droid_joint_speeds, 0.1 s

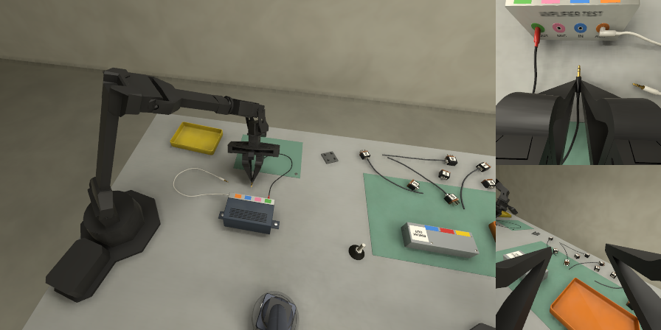R joints -69 -7 145 75 101 21, 297 -551 203, 78 63 -3, 60 -73 33, 66. L joints 35 28 94 25 78 35, 329 178 30, -47 -17 -87, -19 98 -9, 6. Camera -90 28 659, 57 23 -79, 37 -93 0

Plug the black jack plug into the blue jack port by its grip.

[0.00, 0.00, 0.00, 0.00, 0.00, 0.00, 0.00, 0.13, -0.13, 0.24, 0.05, -0.14, 0.06, 1.00]
